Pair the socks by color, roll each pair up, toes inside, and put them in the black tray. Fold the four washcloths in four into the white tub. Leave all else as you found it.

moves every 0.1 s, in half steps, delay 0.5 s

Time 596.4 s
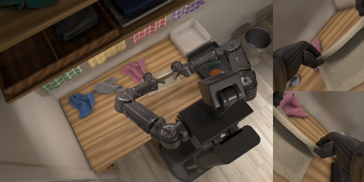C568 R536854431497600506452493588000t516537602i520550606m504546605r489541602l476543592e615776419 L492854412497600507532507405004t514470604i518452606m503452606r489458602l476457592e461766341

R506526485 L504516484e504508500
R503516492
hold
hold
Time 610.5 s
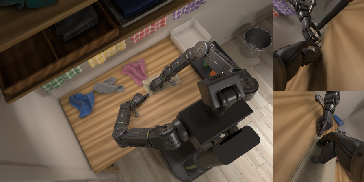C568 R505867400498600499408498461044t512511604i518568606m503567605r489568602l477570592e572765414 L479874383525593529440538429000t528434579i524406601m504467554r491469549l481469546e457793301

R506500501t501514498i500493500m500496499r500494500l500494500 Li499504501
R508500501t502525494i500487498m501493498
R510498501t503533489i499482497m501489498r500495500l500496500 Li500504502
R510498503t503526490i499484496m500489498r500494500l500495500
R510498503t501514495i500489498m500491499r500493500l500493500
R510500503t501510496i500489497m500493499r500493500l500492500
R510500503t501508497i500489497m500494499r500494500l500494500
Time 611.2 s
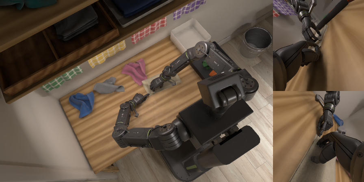C568 R505867401498600499408498461039t513515604i518566605m503566605r489565602l477566592e572765414 L479874383525593529440538429000t528434579i524407601m504467554r491469549l481469546e457793301

R510500503t501511495i500487496m500493499r500495500l500495500 Li499504501
R512498503r500496500
R512498503t501514493i499484495m500492498r500497500l500497500
R510498501t501516492i499483494m500492497r500497500l500497500 Li500504501
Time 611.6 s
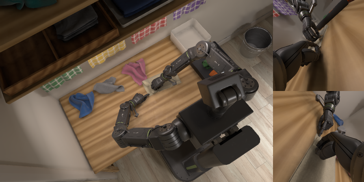C568 R506867401498600499408498461001t515540598i517553603m504555603r489558602l477559592e573765415 L479874383525592529440538429000t528434579i524407602m504467554r491469549l481469546e457793301

R510500501t502517491m500491497
R510500501i500482493r500497500l501498500 Li500505502
R510500501t502518490m501490496l501498500
hold
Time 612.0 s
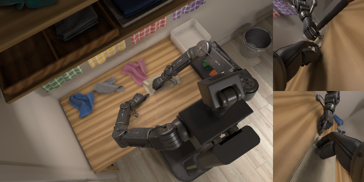C568 R507867402498600499408498461000t515540599i518553604m503552604r489551602l476552592e575765416 L479874383525592529440538429000t528434579i524407602m504467554r491469549l481469546e457793301

R504496502t502519490i500481493m501490496r500498500l500498500
R502488502
R500478504
R500468504t501520489i497480492m501489496r500499500l500499500
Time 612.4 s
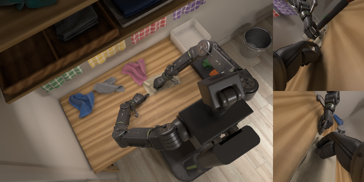C568 R509867402498600499408498461000t514540600i517552605m503551605r489548602l477549592e576765416 L479874383525593529440538429000t528434579i524407602m504467554r491469549l481469546e457793301

R500462504l500499500
R499460506t499521488r500499500l500499500
R500464504i493481492m500493497r500498500l500498500 Li499505501
R498470504
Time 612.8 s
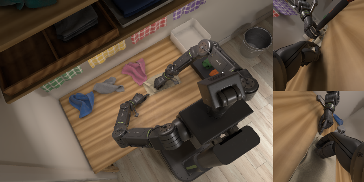C568 R509866403498600499408498461000t516540600i520552606m503551605r489545603l477547592e576765417 L479874383525592529440538429000t528434579i524407602m504467554r491469549l481469546e457793301

R500478502
Rt501518489i491484493r500499500l500499500
Rm501493496l500499500
Ri492483492m501492496r500499500
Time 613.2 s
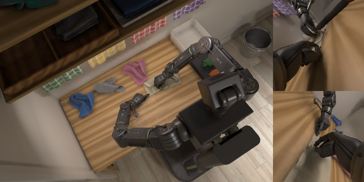C568 R509861403498600499408498461000t516542600i524550605m504546604r489545603l477546592e576759418 L479874383525592529440538429000t528434579i524408602m504467554r491469549l481469546e457793301

Ri495481491l500499500
Rt502518489i494481492r500499500 Li500504502
hold
Ri497480491
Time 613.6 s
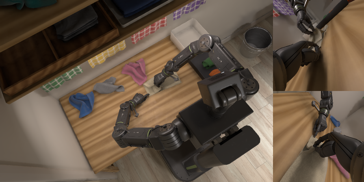C568 R509856404498600499408498461000t515544599i524548605m503545604r489543603l477544592e576755418 L479874383525592529440538429000t528434579i524408602m504467554r491469549l481469546e457793301

Ri499479490r500499499l500499500
hold
Rm502491496
hold
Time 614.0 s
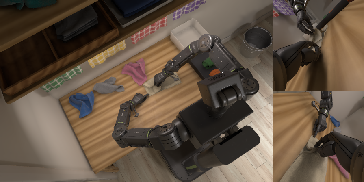C568 R509856404498600499408498461000t513545599i519549606m502545604r489542603l477543592e576755418 L479874383525592529440538429000t528434579i524408602m504467554r491469549l481469546e457793301

Rt502519488
R502506498
R502512496
R502520496
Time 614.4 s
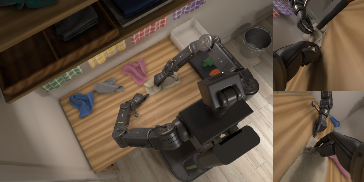C568 R509856404498600499408498461000t514545600i520550606m502545605r489541602l476542592e576755418 L479874383525592529440538429000t528434579i524408602m504467554r491469549l481469546e457793301

R505526495 Li499503501
R507530495
R505530495 L502498498
R505528495 L498488498498494502500
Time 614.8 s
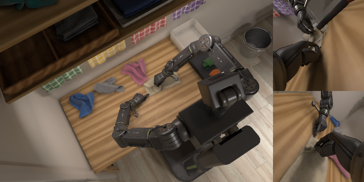C568 R509857404498600499408498461000t515545600i521550606m503546605r489541602l476542592e576755418 L479874383525592529440538429000t528434579i524408602m504467554r491469549l481469546e457793301

R505524495 L495476493496488503500
R505520495 L490460487494480503500
R502514496t502518489i496479491 L488448480494474503500i501499500
R500508496t501510495i496484494m500494497r500502501l500503500 L483444476494470503500i501497499
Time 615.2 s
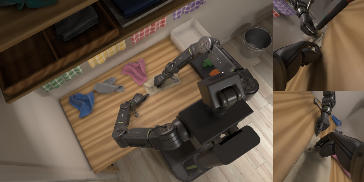C568 R509862403498600499408498461000t515545600i521550606m503546605r489541602l476542592e576759418 L479874383525592529440538429000t528434579i524408602m504467554r491469549l481469546e457793301

R499504496t499495502i498493497m500500499r500506501l500506500 L479446473492468503500
R496504498t499482504i499502499m500507500r500509500l500511500 L476450469492468503500
R494504497t499484504i499498498m501503500r500506500l500505500 L474452467492470503500
R494502497t499478504i498502498m501508500r501507500l500506500 L472454464492470503500
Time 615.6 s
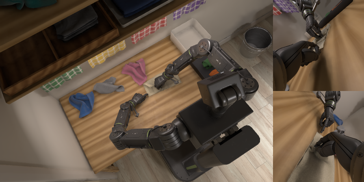C568 R509865403498600499408498461000t515545600i521550606m503546605r489541602l476542592e576764417 L478871382522593528444536425000t528434579i523411603m504467554r491469549l481469546e455790298

R497502496t499482503i499503500m500503500r500506500 L470458462492470503500
R499502496t500478502i500508500m500507500r500510500l500507500 L470460462492470503500
R499502496i500504501m500503501r500509500 L468462462492470503500
R496502498t502481500i500507500m500507500r500513500l501508500 L467464460492470503500
